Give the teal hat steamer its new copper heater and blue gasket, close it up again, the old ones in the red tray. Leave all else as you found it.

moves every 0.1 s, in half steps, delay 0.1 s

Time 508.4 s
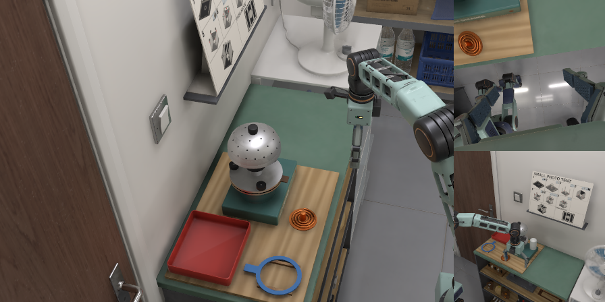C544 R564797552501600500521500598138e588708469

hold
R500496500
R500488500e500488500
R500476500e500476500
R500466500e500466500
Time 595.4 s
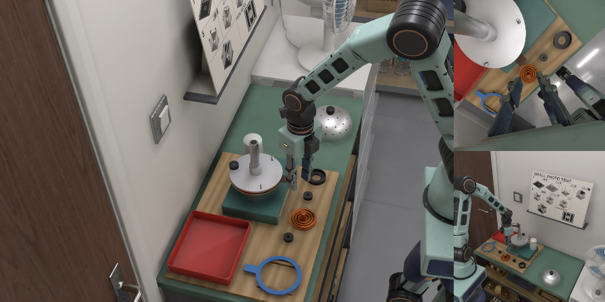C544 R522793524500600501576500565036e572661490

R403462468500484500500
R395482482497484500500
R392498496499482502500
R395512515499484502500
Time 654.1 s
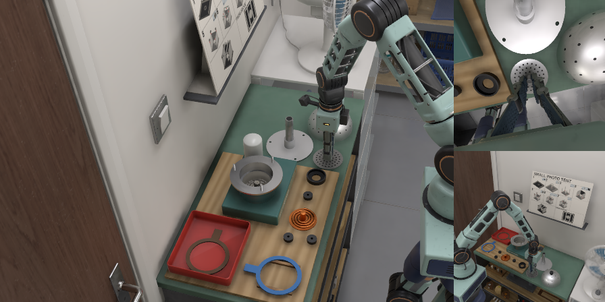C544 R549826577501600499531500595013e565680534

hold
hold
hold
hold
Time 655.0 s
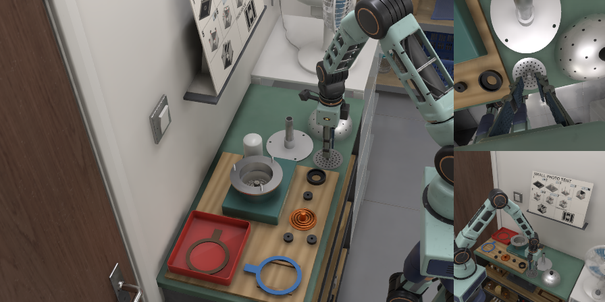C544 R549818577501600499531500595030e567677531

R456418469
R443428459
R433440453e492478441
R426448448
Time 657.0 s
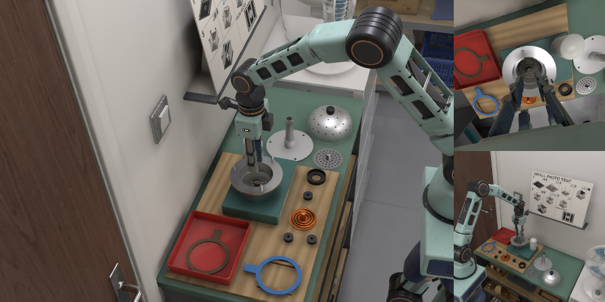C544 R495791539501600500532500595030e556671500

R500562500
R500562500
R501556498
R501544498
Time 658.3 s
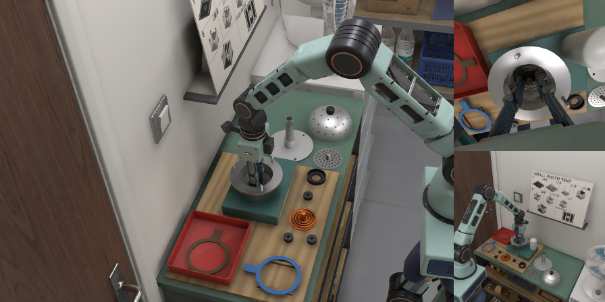C544 R496811539501600500531500595022e547680503

hold
hold
hold
hold
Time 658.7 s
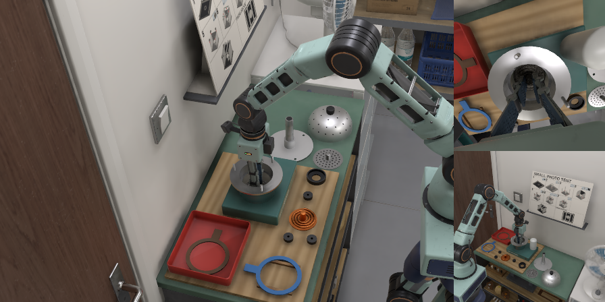C544 R496811539501600500531500595015e547680504

R500474500
R500444500
R501414498
R500400497
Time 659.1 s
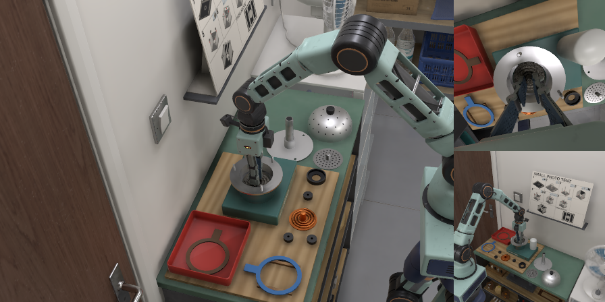C544 R496803539501600500532500595015e550677502

R486408482
R472428464
R455462440
R443492421
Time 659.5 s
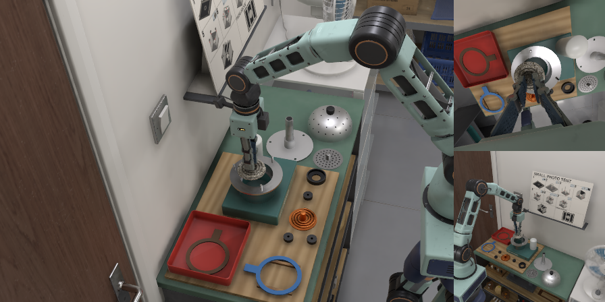C544 R491785534501600500532499595015e557670498

R437520414e464524462
R439532415e459530461
R443542421
R444546422499498502500
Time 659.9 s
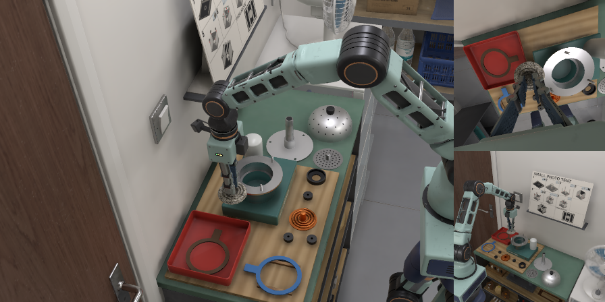C544 R478790516502600501532499595015e550675490

R444552422
R446556426
R453556436
R460554447
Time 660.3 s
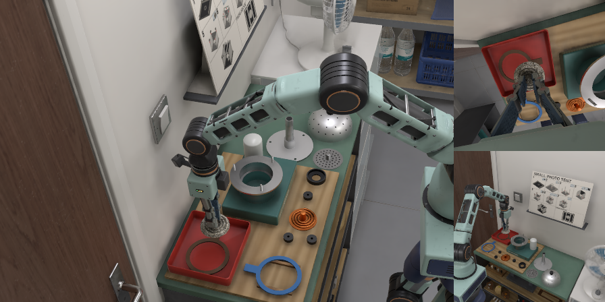C544 R466802499502600500531499595015e540685483

R474544465
R487530480
R496514492
hold
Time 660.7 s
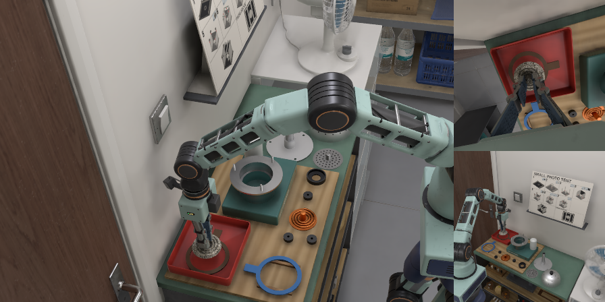C544 R461811492501600500531499595015e534693480

hold
hold
hold
R498514499500498500500
R498528499
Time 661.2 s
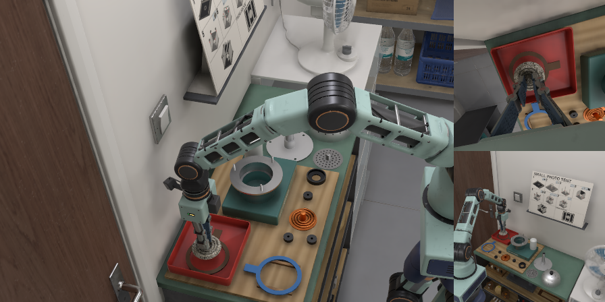C544 R461811492501600500531500595015e534694480

R498536499
R500534500
R500526500
R501516498
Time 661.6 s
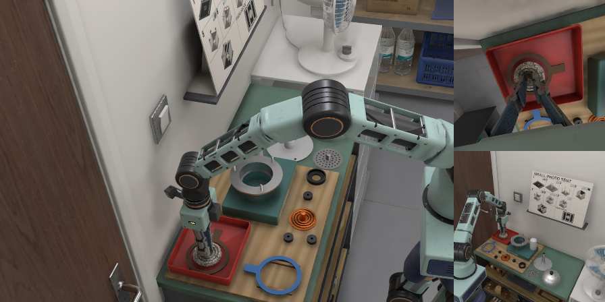C544 R461819492501600500530500595015e532698480

R501508498
R500502500502500501517
hold
hold
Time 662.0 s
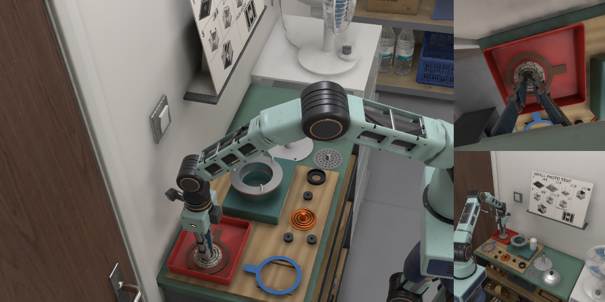C544 R461820492500600501530499595017e531699480

hold
hold
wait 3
R500480500
R504462498
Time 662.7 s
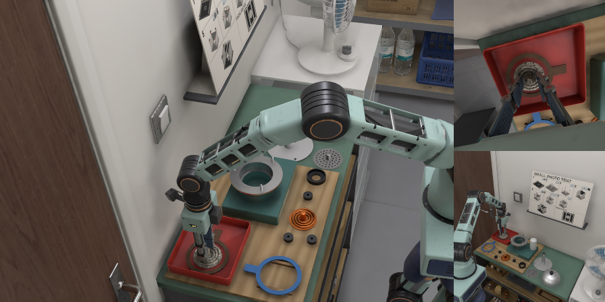C544 R461821492500600501530499595032e531699480

R522460494
R545468494
R568476507
R584482522
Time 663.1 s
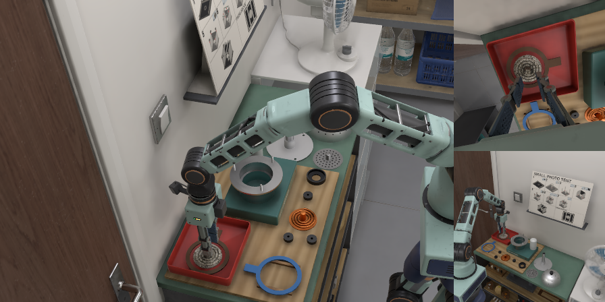C544 R466813491500600501530499595032e536691479

R593486534
R594490539
R593496544500502497500
R590498544
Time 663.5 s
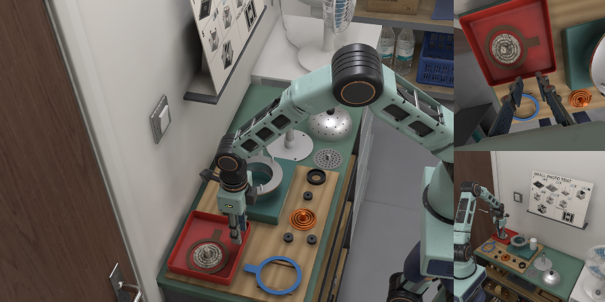C544 R485809497500600501530499595032e547678482

R587500547
R587502547
R589506548
R586508549
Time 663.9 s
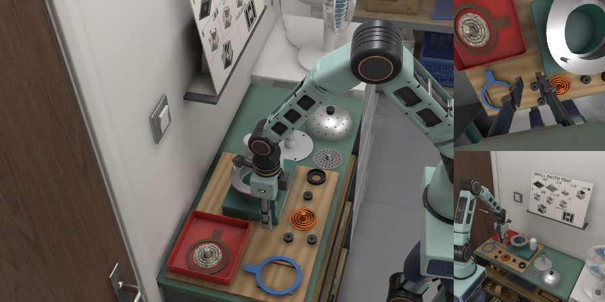C544 R502809506500600500531500595032e556670488

R577512544
R564516539501502498500
R545520527
R525518514
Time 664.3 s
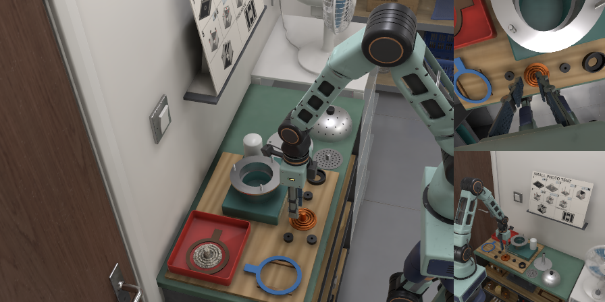C544 R522812517500600500531500595032e562666495

R511510506
R502504501
hold
hold
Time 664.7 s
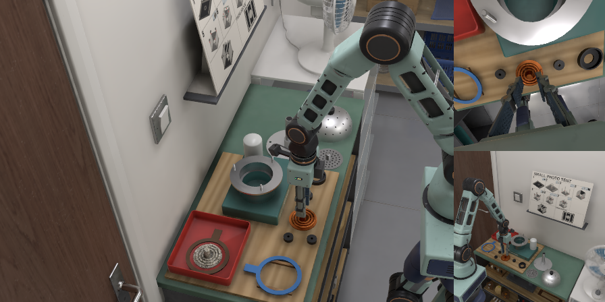C544 R525814519501600500531499595032e561667496

R500516500
R502532501
R500534500
R500524500
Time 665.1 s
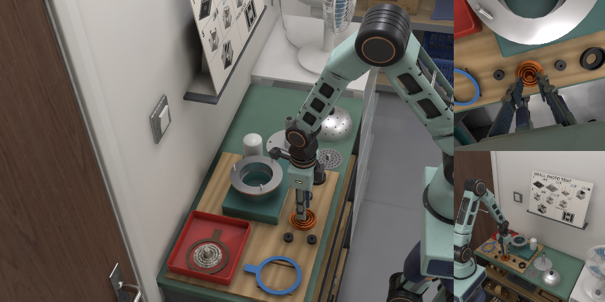C544 R526817519501600501531499595032e559669497

hold
R500502500
hold
R500500500500500500468
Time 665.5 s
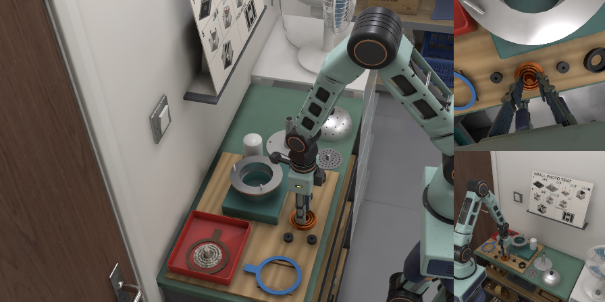C544 R525821519501600501531499595032e556671499

hold
hold
hold
hold
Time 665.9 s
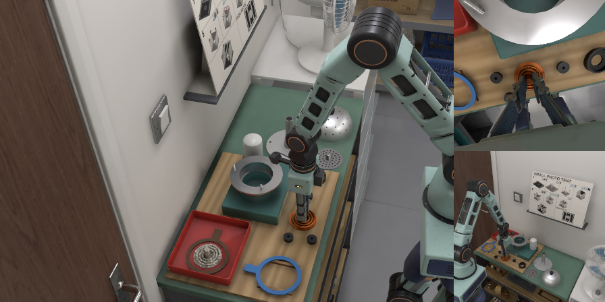C544 R525821519501600501531499595015e556671499

hold
hold
hold
R499474502
R499444502
